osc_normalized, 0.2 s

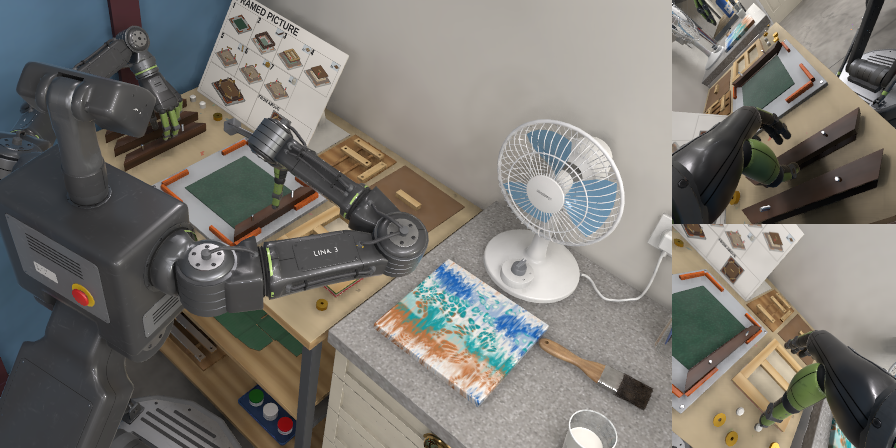R 412 -137 201, 0 0 -100, 100 0 0, 96, tips 15 -12 123, 21 106 124, 4 106 125, -13 107 122, -28 104 102. L 533 333 60, 0 0 -100, 21 98 0, 36, tips 15 -21 125, 24 -73 125, 6 -73 125, -10 -40 66, -21 -39 59. Base. Camera -531 -720 1191, 64 32 -70, 52 -85 8

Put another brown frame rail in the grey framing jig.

[0.000, 0.000, 0.000, 0.000, 0.000, 0.000, -1.00, 0.000, 0.000, 0.000, 0.000, 0.000, 0.000, 0.000, 0.000, 0.000, 0.000, 0.000, 0.000, 0.000, 0.000, 0.000, 0.001, -0.013, 0.003, 0.000, 0.000, 0.000, 0.24, 0.000, 0.000, 0.000, 0.000, 0.000, 0.000, 0.000, 0.000, 0.000, 0.000, 0.000, 0.000, 0.000, 0.000, 0.000, 0.000, 0.000, 0.000]
